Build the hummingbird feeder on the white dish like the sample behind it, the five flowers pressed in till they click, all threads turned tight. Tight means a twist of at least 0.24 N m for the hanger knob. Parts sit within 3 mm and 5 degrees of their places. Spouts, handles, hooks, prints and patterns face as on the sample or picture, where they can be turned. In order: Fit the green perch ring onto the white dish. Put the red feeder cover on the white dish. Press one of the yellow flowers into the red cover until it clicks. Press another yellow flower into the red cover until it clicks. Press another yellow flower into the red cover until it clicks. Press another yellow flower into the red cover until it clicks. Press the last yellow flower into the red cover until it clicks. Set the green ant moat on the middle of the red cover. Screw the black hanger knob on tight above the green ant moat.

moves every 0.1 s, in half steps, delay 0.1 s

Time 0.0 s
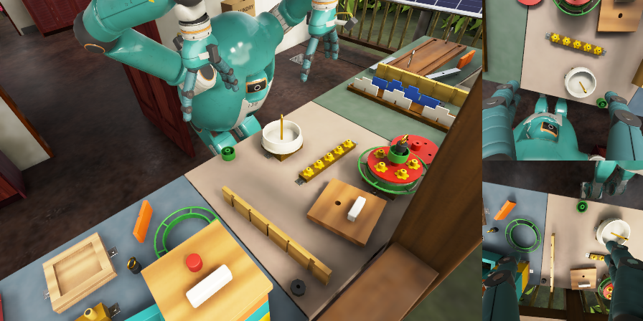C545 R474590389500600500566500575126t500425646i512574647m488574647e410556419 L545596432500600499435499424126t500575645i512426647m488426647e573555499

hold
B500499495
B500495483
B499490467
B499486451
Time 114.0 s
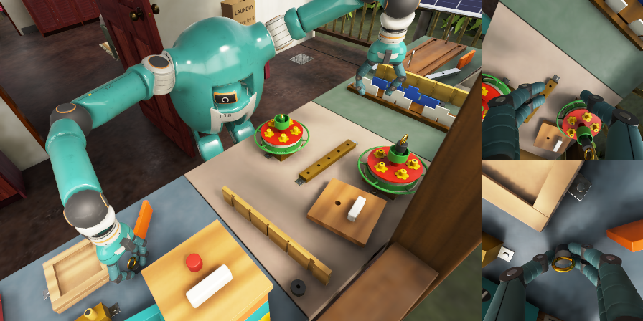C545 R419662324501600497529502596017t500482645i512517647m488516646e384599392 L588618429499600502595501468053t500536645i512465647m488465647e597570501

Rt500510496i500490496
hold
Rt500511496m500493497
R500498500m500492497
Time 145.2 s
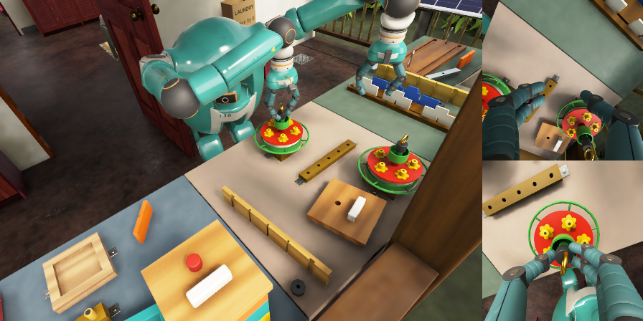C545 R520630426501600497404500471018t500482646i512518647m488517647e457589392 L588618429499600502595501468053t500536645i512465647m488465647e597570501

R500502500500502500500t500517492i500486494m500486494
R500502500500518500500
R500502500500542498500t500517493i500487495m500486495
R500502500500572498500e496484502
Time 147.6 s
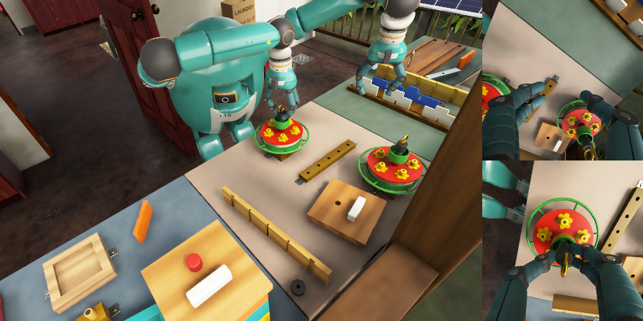C545 R519630427501600497574498433015t500484645i512516646m488515646e451566399 L588618429499600502595501468053t500536645i512465647m488465647e597570501

R502502502500612498500e498470518
R502502500500610498500
R502502500500610498500
R502502500500610496500e500470522
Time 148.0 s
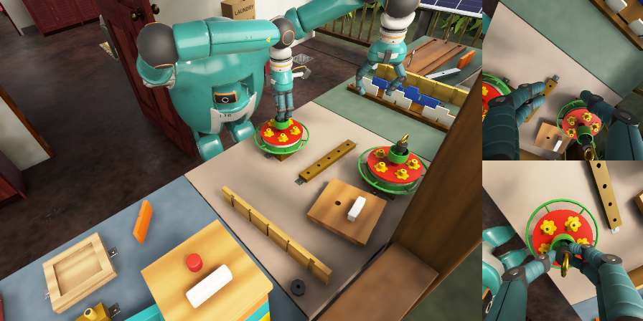C545 R520630427500600497501497400015t500484645i512516646m488515646e450560402 L588618429499600502595501468053t500536645i512465647m488465647e597570501

R502502500500610496500
R502502500500610498500
R500502500500604498500e501470524
R500502500500566498500 L500500500
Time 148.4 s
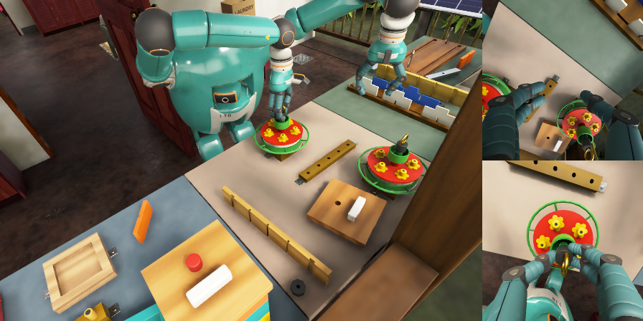C545 R520630427501600497429499429015t500484645i512516646m488515646e450554407 L588618429499600502595501468053t500536645i512465647m488465647e597570501

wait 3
Rt500513494i500491497m500490496
Rt500504498i500497499m500496499
Rt500499500i500501500m500501500
Rt500498500i500502500m500502500
Rt500497500i500503500m500503500
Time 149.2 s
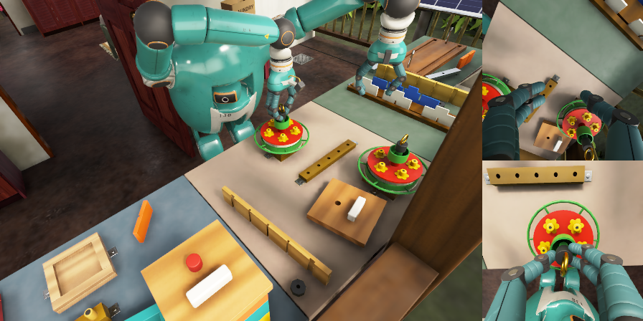C545 R520630427501600497422499438018t500482645i512518646m488517647e450553408 L588618429499600502595501468053t500536645i512465647m488465647e597570501

Rt500496500i500504500m500504500
R500502500500500500500t500495500i500506500m500506500
Ri500505500
Ri500502500m500503500
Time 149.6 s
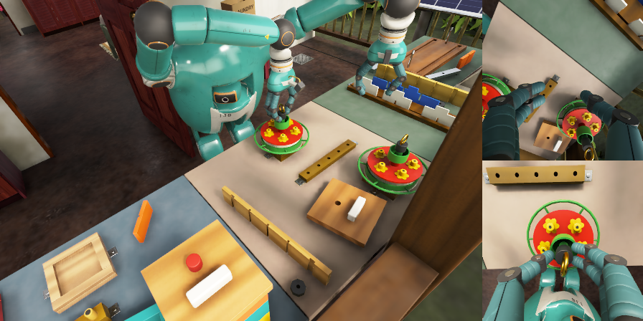C545 R520631427501600498422499438029t500477645i512523646m488522647e450553408 L588618429499600502595501468053t500536645i512465647m488465647e597570501

hold
R500500500500496500500
R500500500500476502500
R500498502500452502500
R500498502500426502500e500518486
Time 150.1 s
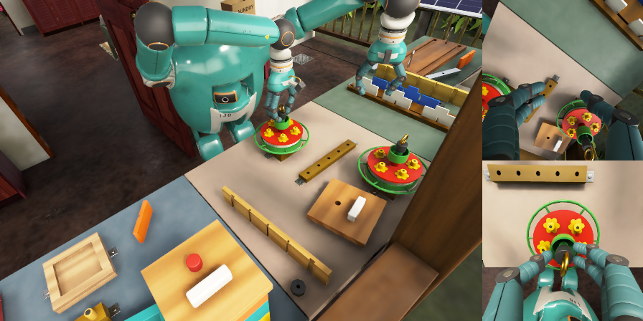C545 R520631427500600497430498428030t500476645i512524646m488523647e451554407 L588618429499600502595501468053t500536645i512465647m488465647e597570501

R498500500500406502500
R498500500500398502500
R498498500500394502500e498526480
R498498500500396502500
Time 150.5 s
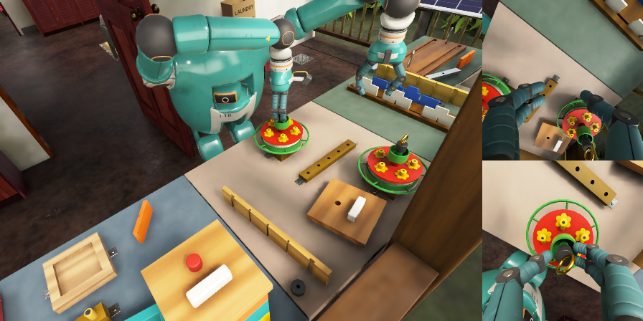C545 R520630427501600497491497400030t500476645i512524646m488523647e450560402 L588618429499600502595501468053t500536645i512465647m488465647e597570501

R498500500500394502500
R498500500500394502500e502526484
R498500498500396502500
R498500498500394502500
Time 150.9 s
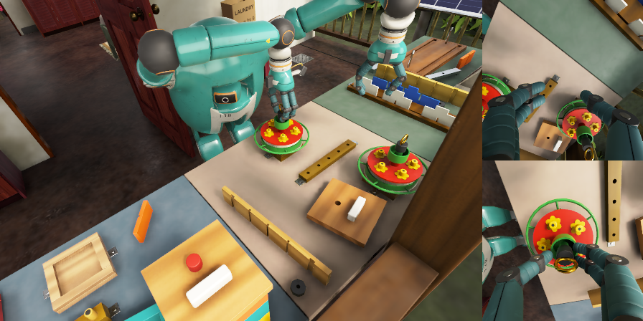C545 R519630427501600498564497423030t500476645i512524646m488523647e450566399 L588618429499600502595501468053t500536645i512465647m488465647e597570501

R498502500500394504500e505524489
R500500500498396504500
R502498498500396502500
R500500496500396502500e503522490
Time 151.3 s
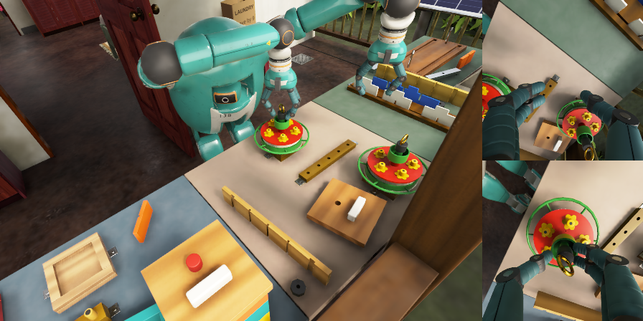C545 R519630427501600497599499490030t500476645i512524646m488523647e451572396 L588618429499600502595501468053t500536645i512465647m488465647e597570501

R500502498500394502500
R500500500500396502500
R500500498500394504500e505522492
R502500498498394502500
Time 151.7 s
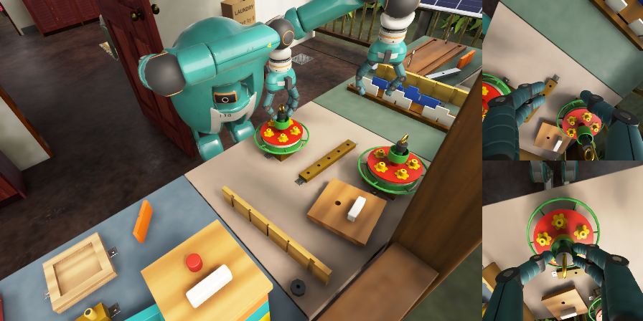C545 R519630426501600498578501562030t500476645i512524646m488523647e452576394 L588618429499600502595501468053t500536645i512465647m488465647e597570501

R502500500500394502500
R502500500500396502500e508518497
R502500498500396502500
R502500500498394502500
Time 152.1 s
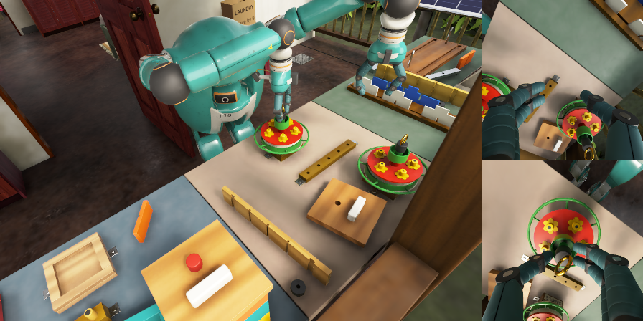C545 R520630426501600498512502599030t500476645i512524646m488523647e453581393 L588618429499600502595501468053t500536645i512465647m488465647e597570501

R502502500498394502500e506518497
R502500500500396504500
R502500502500394504500
R502500502500394502500e506516499
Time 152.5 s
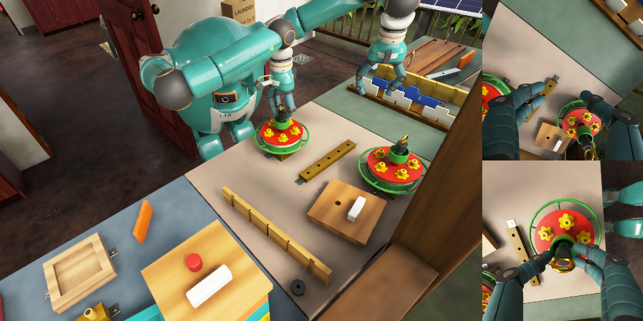C545 R520630426500600498438502579030t500476645i512524646m488523647e455585392 L588618429499600502595501468053t500536645i512465647m488465647e597570501

R502500502500394502500
R500500500498394502500
R500500502498404502500e504514498
R500500502500438502500
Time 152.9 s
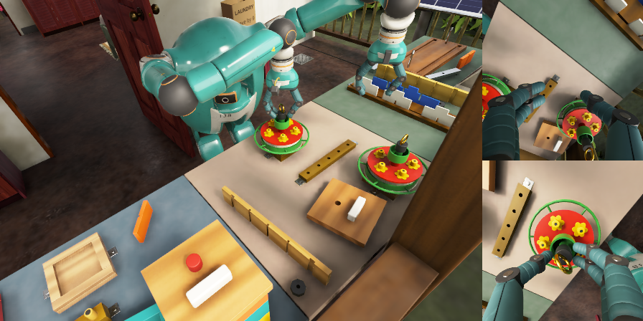C545 R520630426501600497401501513030t500476645i512524646m488523647e456588392 L588618429499600502595501468053t500536645i512465647m488465647e597570501

R500500500
R500500500500496500500
hold
hold
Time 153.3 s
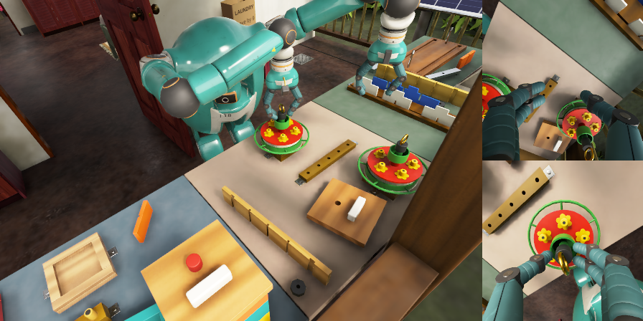C545 R520630426501600497400500494030t500476645i512524646m488523647e457589392 L588618429499600502595501468053t500536645i512465647m488465647e597570501

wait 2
Rt500504500i500496500m500495500
hold
Rt500504500i500496500m500495500
Rt500504500i500496500m500495500
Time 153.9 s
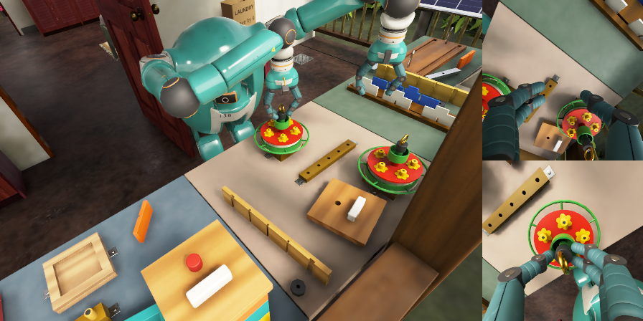C545 R520630427501600497400501495022t500480645i512520646m488519647e457589392 L588618429499600502595501468053t500536645i512465647m488465647e597570501

Rt500504500i500496500m500495500
Rt500504500i500496500m500495500
Rt500501500i500500501m500499500
Rt500512495i500492497m500491496
Rt500523489i500482493m500482492
Rt500531482i500476488m500476488
R500500500500510500500t500529483i500477489
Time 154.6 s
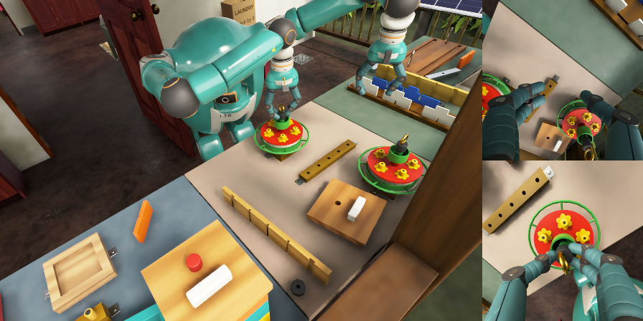C545 R520630426501600497400500495014t500485644i512516646m488514646e457589392 L588618429499600502595501468053t500536645i512465647m488465647e597570501

R500502500500528498500t500529484i500476489m500476489
R500502498500556498500
R500502498500586498500e494484499
R498502498500606498500
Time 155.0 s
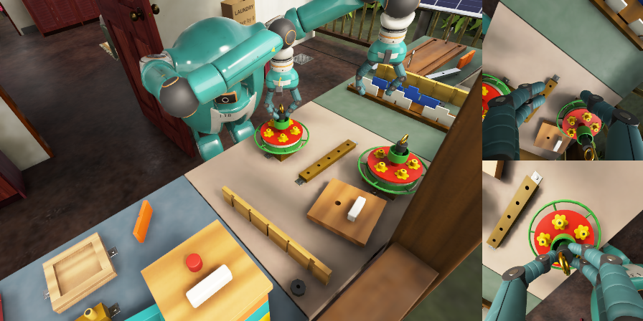C545 R520630426501600497406501533013t500485644i512516646m488514646e456587392 L588618429499600502595501468053t500536645i512465647m488465647e597570501

R498502498500610496500
R498502498500610496500e494480503
R498502500502610498500
R498502500502612498500
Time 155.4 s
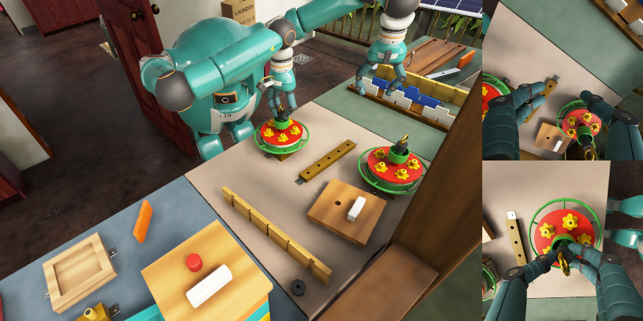C545 R520630426501600498460502592013t500485644i512516646m488514646e455583393 L588618429499600503595501468053t500536645i512465647m488465647e597571501

R498502500500612496500e492478503
R498502500498610496500
R498502500500610498500
R498502500502612498500e491478505
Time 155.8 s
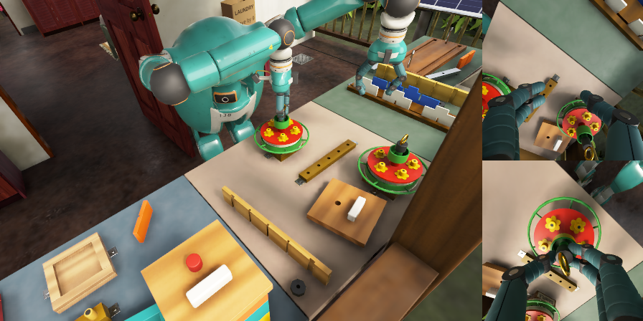C545 R520630426501600497540502592013t500485644i512516646m488514646e453579393 L588618429499600502595501468053t500536645i512465647m488465647e597570501

R498502502500610498500
R498502502500610498500
R500502504500610498500e497474510
R500502502500612498500
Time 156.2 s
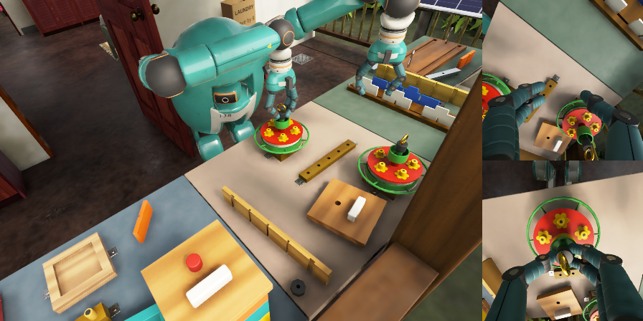C545 R519631426501600498594500534013t500485644i512516646m488514646e452574395 L588618429499600502595501468053t500536645i512465647m488465647e597570501

R500502504500612498500
R500502504500610498500e497474512
R500502502500610498500
R502502502500612498500
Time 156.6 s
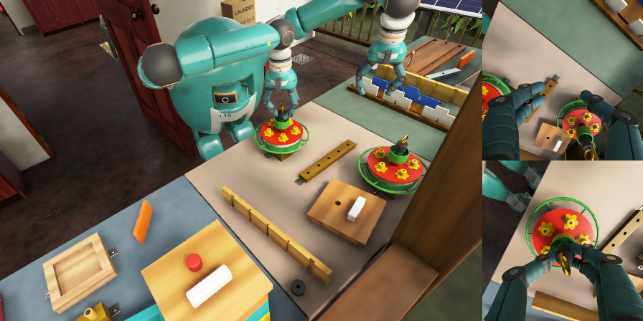C545 R519631426501600497589498455013t500485644i512516646m488514646e451568397 L588618429499600502595501468053t500536645i512465647m488465647e597570501

R502502502500612498500e496470516
R502502502500610496500
R502502502500612496500
R502502502500588498500
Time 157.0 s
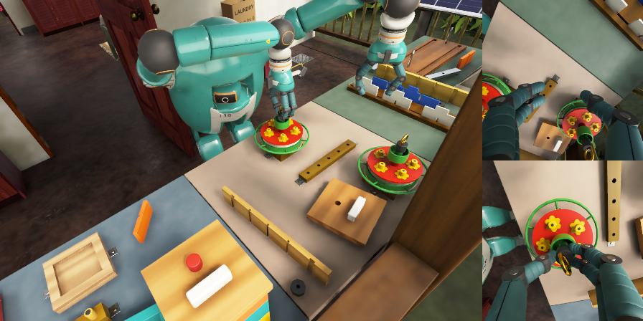C545 R520631427501600497528497404013t500485644i512516646m488515646e450563400 L588618429499600502595501468053t500536645i512465647m488465647e597570501

R500502500500544500500
hold
R500502500
hold
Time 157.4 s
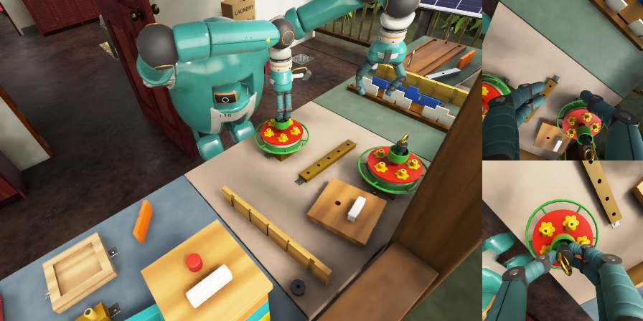C545 R520631427501600497510497401013t500485644i512516646m488515646e450562401 L588618429499600502595501468053t500536645i512465647m488465647e597570501

hold
Rt500515494i500488496m500487495
Rt500501500i500499500m500499500
Rt500499500i500501500m500501500
Rt500497500i500502500m500502500
Rt500497500i500504500m500503500
Rt500492500i500509500m500509500
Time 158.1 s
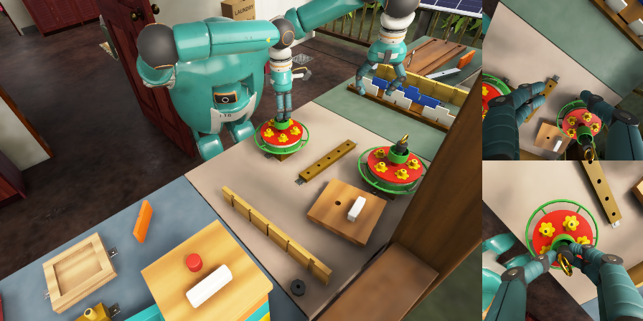C545 R520631427501600497509497400019t500482645i512517646m488518647e451562401 L588618429499600502595501468053t500536645i512465647m488465647e597570501

Rt500490500i500513500m500512499
Ri500511500
Ri500504501m500504500
Rt500498501
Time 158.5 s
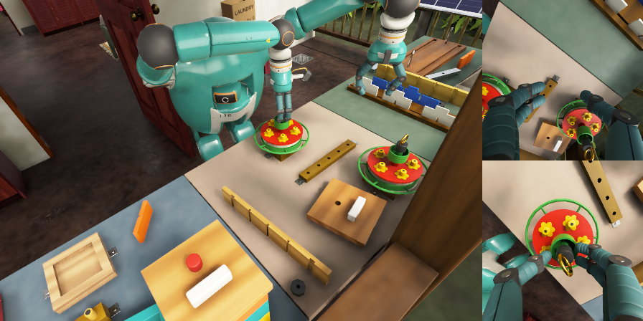C545 R520631427501600497509497400039t500473645i512529646m488529646e451562401 L588618429499600502595501468053t500536645i512465647m488465647e597570501

R500496500
R500490500
R500478500e495486508
R500466500e493482509
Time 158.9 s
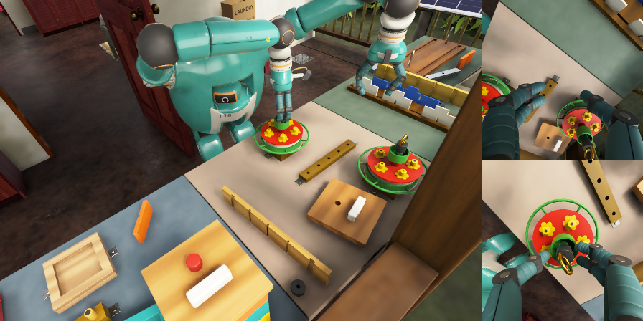C545 R520629427501600497509497400040t500471646i512529647m488528647e450560402 L588618429499600502595501468053t500536645i512465647m488465647e597570501

R498456500e491482509
R496454500e489482509
R480452498
R456446493
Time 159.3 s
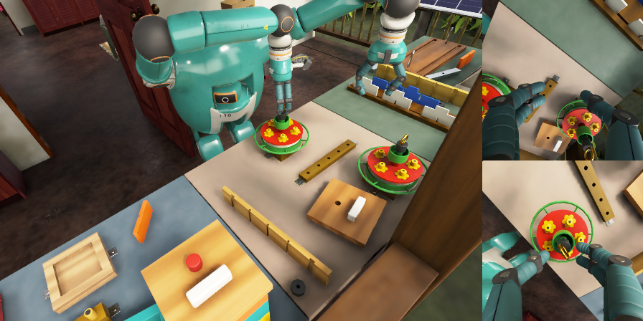C545 R519620427501600497509497400040t500471646i512529647m488528647e447556403 L588618429499600502595501468053t500536645i512465647m488465647e597570501

R433450489
R417462485e422498481
R409470484e414510475
R407474484
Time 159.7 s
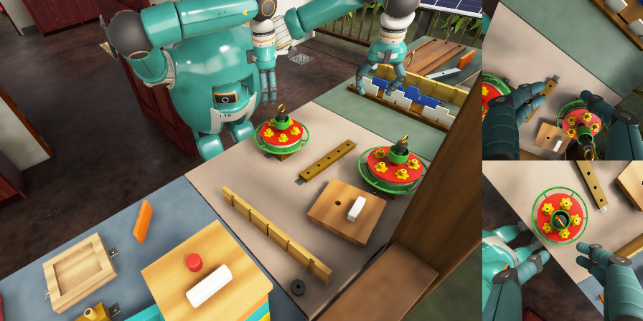C545 R504611424501600497509497400040t500471646i512529647m488528647e430555400 L588618429499600502595501468053t500536645i512465647m488465647e597570501

R409474484
R411476484
R423478488
R441482490
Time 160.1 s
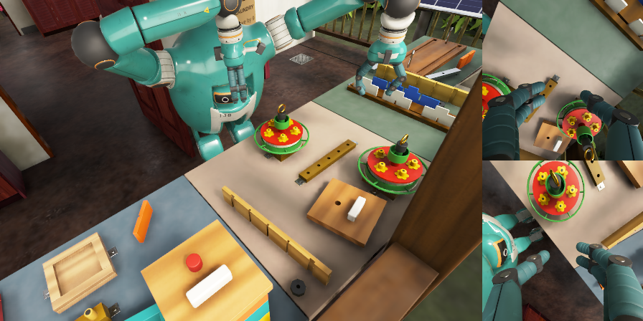C545 R484605421501600497509497400040t500471646i512529647m488528647e412557399 L588618429499600502595501468053t500536645i512465647m488465647e597570501

R462488494
hold
R498500500
hold
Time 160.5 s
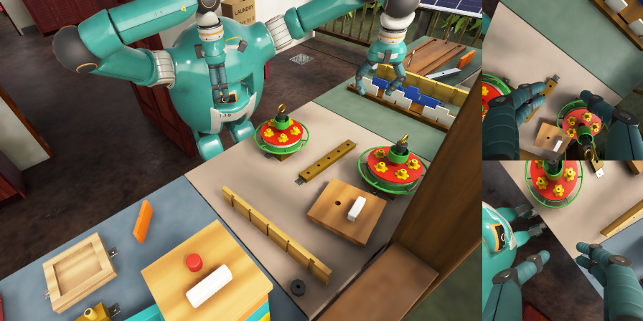C545 R478603420501600497509497400040t500471646i512529647m488528647e407558399 L588618429499600502595501468053t500536645i512465647m488465647e597570501

hold
hold
hold
R500500500
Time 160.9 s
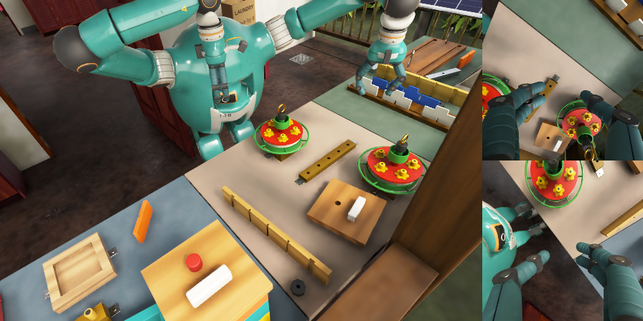C545 R478603420501600497509497400040t500471646i512529647m488528647e407558399 L588618429499600502595501468053t500536645i512465647m488465647e597570501

hold
hold
hold
hold
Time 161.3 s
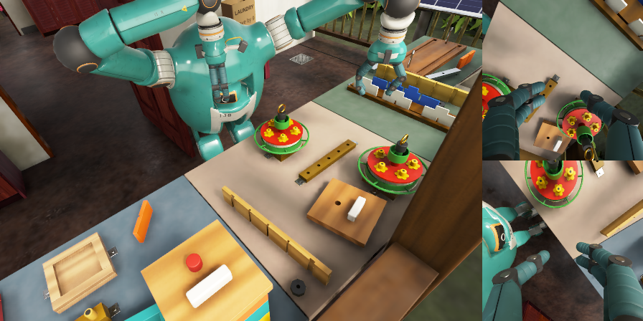C545 R478603420501600497509497400040t500471646i512529647m488528647e407558399 L588618429499600502595501468053t500536645i512465647m488465647e597570501

done
